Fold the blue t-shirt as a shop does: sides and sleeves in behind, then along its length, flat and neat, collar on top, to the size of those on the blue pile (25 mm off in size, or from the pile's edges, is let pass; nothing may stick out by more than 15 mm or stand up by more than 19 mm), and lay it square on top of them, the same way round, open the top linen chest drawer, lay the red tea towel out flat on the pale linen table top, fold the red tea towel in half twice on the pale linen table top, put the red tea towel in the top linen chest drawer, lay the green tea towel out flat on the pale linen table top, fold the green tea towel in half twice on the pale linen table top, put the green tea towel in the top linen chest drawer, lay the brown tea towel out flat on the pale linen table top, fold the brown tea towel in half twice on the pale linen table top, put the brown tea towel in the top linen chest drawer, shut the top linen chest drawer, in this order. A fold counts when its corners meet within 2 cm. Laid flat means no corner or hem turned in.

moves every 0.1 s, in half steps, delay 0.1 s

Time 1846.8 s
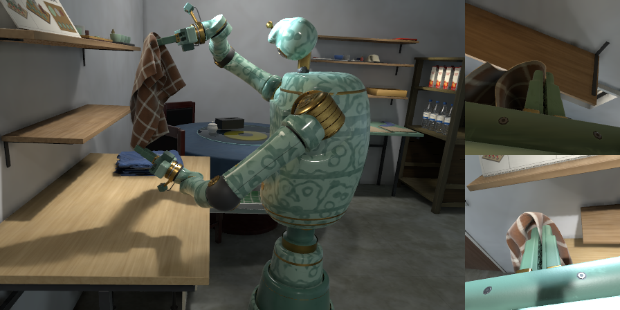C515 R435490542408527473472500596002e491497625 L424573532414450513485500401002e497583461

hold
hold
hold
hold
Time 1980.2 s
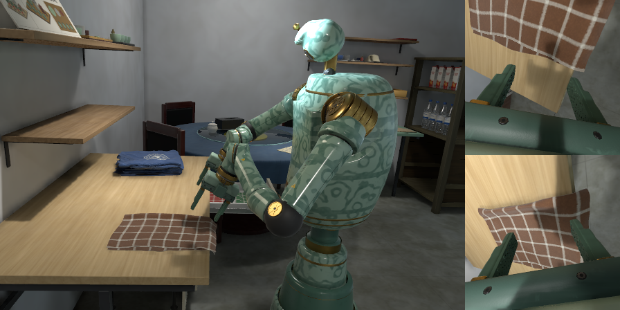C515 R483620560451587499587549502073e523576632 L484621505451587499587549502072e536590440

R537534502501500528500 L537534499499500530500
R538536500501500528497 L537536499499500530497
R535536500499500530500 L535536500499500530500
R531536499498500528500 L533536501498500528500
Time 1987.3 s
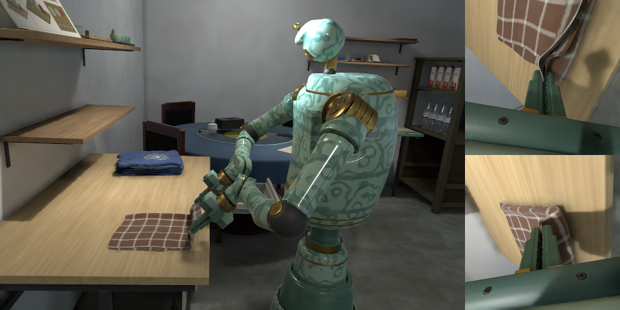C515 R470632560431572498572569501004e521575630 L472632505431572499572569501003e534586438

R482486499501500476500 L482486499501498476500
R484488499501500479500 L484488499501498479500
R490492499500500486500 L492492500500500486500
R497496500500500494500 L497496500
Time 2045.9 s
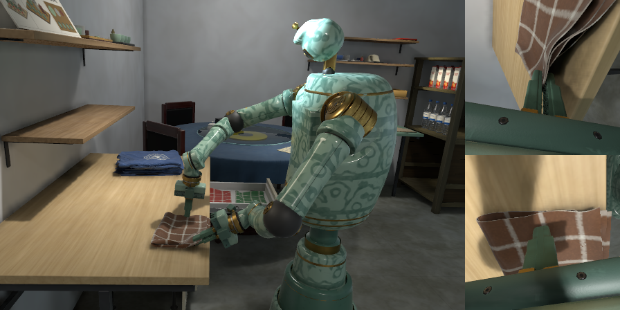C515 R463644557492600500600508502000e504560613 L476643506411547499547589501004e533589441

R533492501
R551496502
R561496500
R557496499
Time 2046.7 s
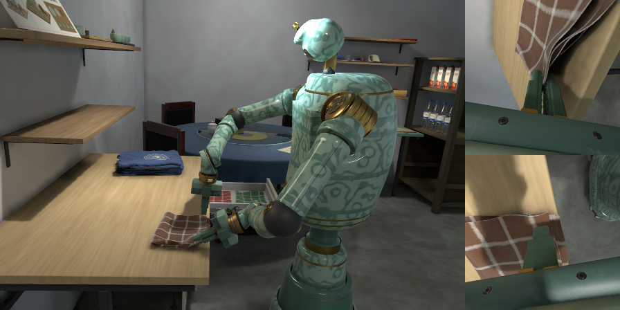C515 R479643557492600500600508502000e506559620 L476643506411547499547589501004e533589441

R503518500
R503520500
R503520500
R503516500
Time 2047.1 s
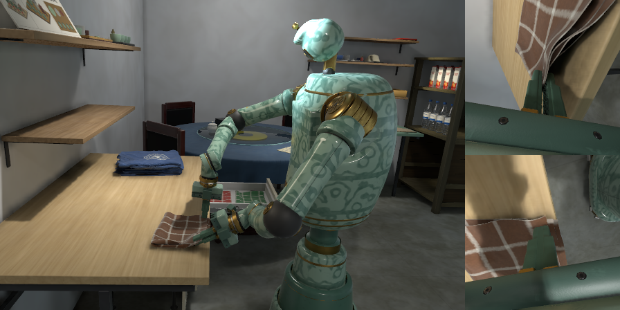C515 R480646557493600500600507502000e506562619 L476643506412547499547589501004e533589441

R500510500
R500504500
hold
R501496499
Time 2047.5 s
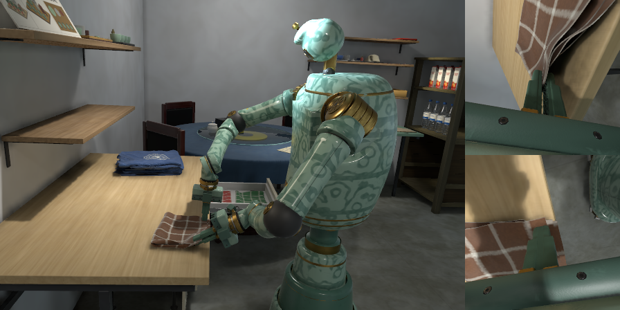C515 R480648557493600500600507502000e507562618 L476643506411546499546589501004e533589441

R501488496 L500500500
R500484492
R500484486
R504492479
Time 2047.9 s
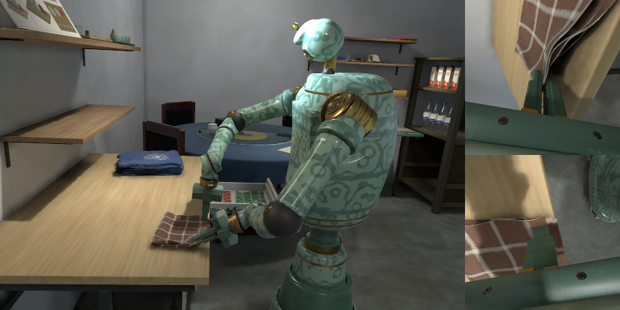C515 R480646556493600500600507502000e506561618 L476643506411547499547589501004e533589441

R504502473
R502510483
R501512493
R501512499
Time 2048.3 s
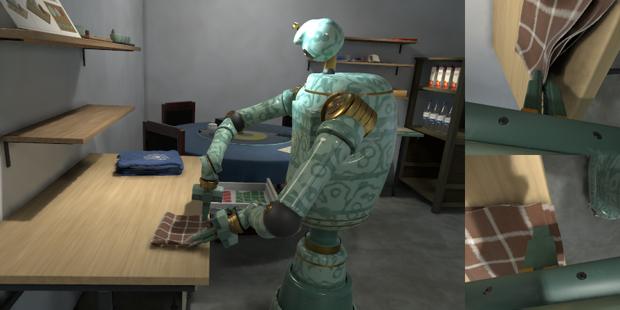C515 R480647552493600500600507502000e505563614 L476644506412547499547589501004e533589441

R500510500
R500506500
R500502500
R499492501
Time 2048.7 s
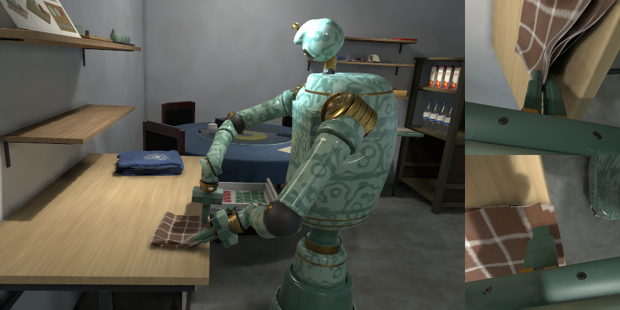C515 R480648552493600500600507502000e506563614 L476643506411546499546589501004e533589441

R496480502
R493474504
R489472506
R480482509
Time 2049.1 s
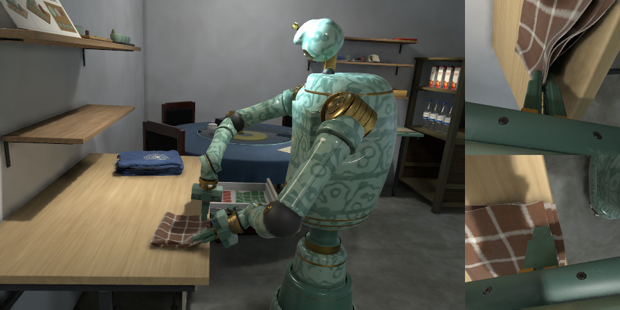C515 R479644552493600500600507502000e505560615 L476643506411547499547589501004e533589441

R471494511
R459500514
R455500515
R461498512
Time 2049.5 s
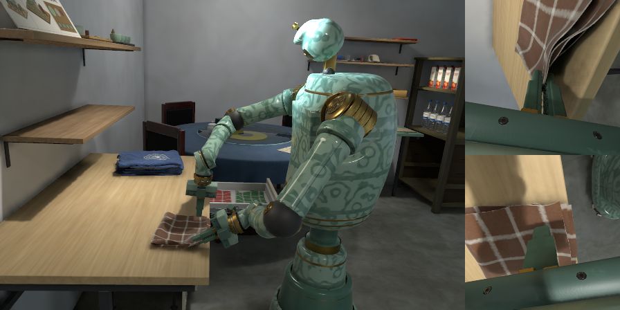C515 R472643555493600500600507502000e504560615 L476643506412547499547589501004e533589441

R469498509
R482500505
R493504502
R497508500
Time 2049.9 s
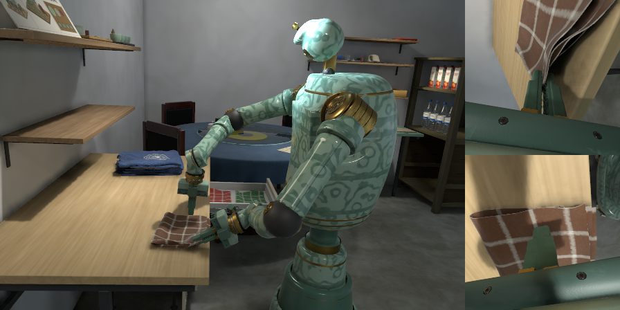C515 R466643556493600500600507502000e504560614 L476643506412547499547589501004e533589441

R499510501
R499512501
R500514500
R500518500
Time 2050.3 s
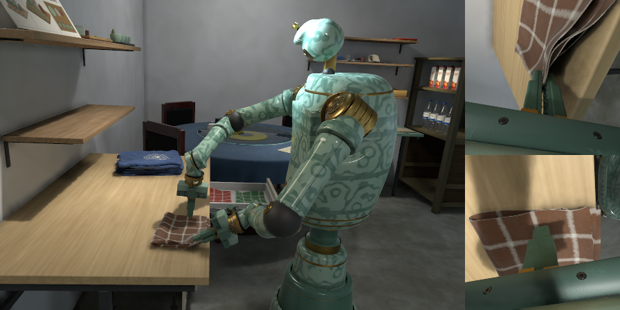C515 R466645557493600500600507502000e504562613 L476643506412547499547589501004e533589441

R500518500
R500512500
hold
hold
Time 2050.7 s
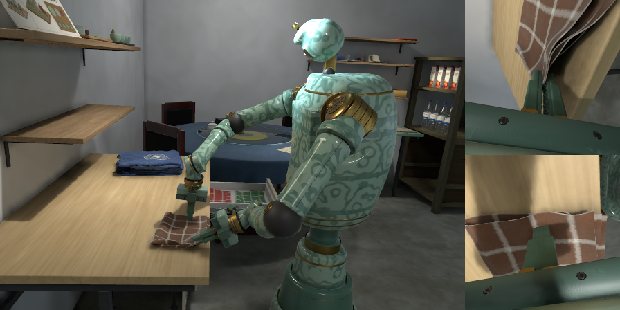C515 R466648557493600500600507502000e505563612 L476643506411546499546589501004e533589441

R507502501 L506500500
R513502501 L513500501
R517502500 L517500500
R518502501 L517500500
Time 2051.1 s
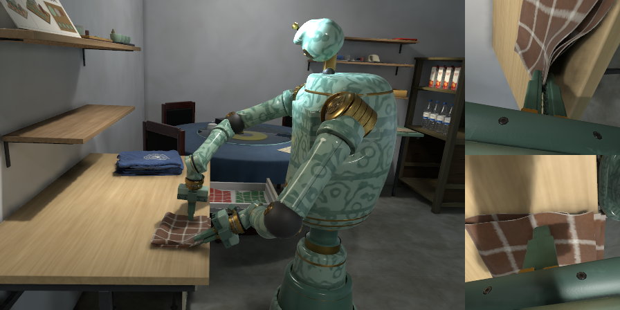C515 R467648557493600500600507502000e505563613 L478643506411546499546589501004e534590441

R518502501 L517502500500500503500
R518502501 L516500501
R518502501 L516500501
R518502501 L517500500
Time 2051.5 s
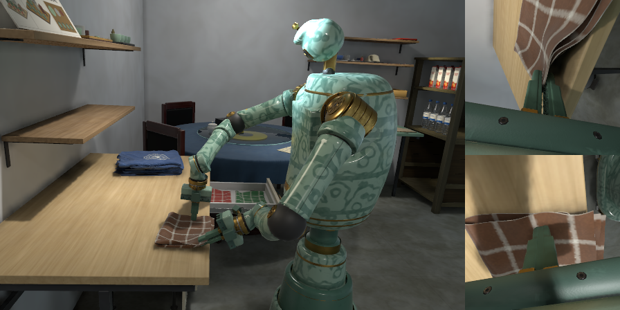C515 R470648556493600500600507502000e506563615 L481644506411545499545589501004e536591441

R518502501 L517500500
R518502501 L514500500500500503500
R518502501 L514500500
R517502502 L516500501
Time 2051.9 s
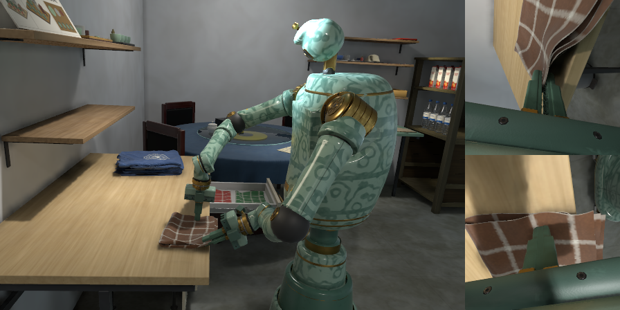C515 R474648557493600500600507502000e506563616 L484644506410544499544590501004e539592440

R518502501 L517500500
R517502502 L516500501e503502500
R513502501 L510500501e500500503
Le500500503
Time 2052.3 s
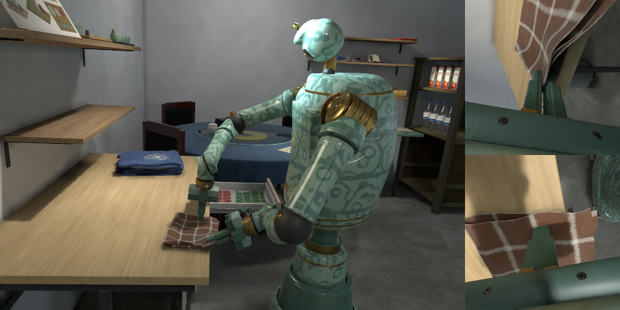C515 R477648557492600500600508502000e507563617 L487644506410544499544590500004e540593440

L500500500
hold
hold
R501490501
R501478501
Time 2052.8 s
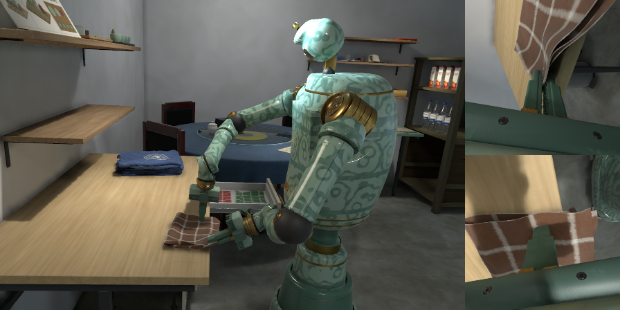C515 R477648557493600500600507502000e507563618 L487644506410544499544590501004e540593440

R501470501
R503470500
R503474500
R503476500499500501510
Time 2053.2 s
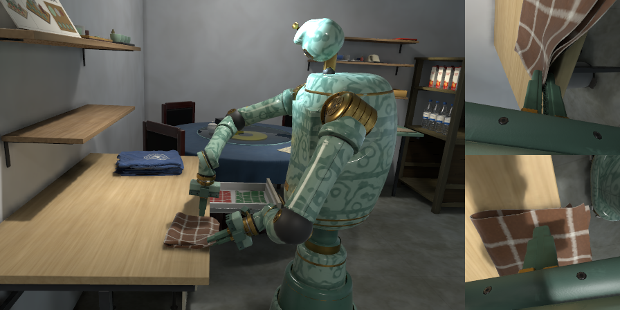C515 R477642557493600500600507502000e506559619 L487644506410544499544590501004e540593440

R504476501500500511509e498482514
R511476503501500523505
R523478502499500530500
R530478503499500530508
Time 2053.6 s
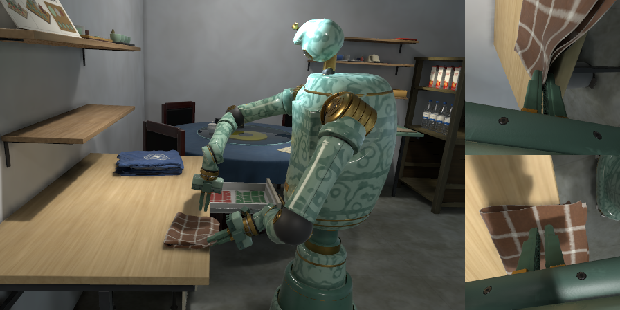C515 R479637557481598500598519502015e506557623 L487644506410544499544590501004e540593440

R538480503499500530500
R540482502499500530507
R540486502501500531500
R537490502501502531504
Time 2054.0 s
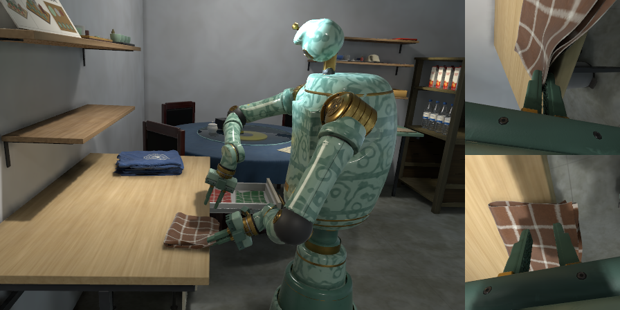C515 R486633558460592499592540502030e509559627 L487644506410544499544590501004e540593440

R533494503499502533500
R531498502499500533504
R531502502499500533500e520542491
R531504502501500534504
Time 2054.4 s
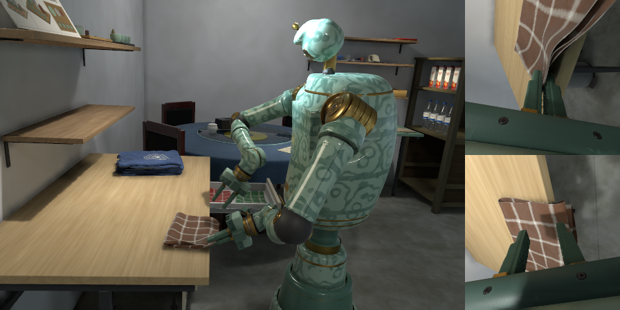C515 R493632558439579499579561501038e513568626 L487644506410544499544590501004e540593440

R530506503501500534500
R530508503501502534504
R527510504500502535500
R523512502500500535504
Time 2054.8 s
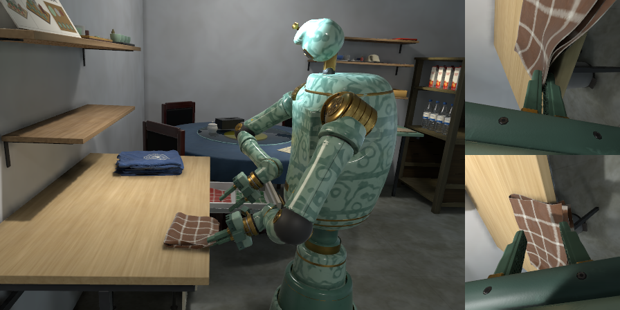C515 R500633559422562499562578501046e520579624 L487644507410544499544590501004e540593440

R518512501498500534500e529540484
R513512501499500533500
R506514503499500533500
R504516501501500531500
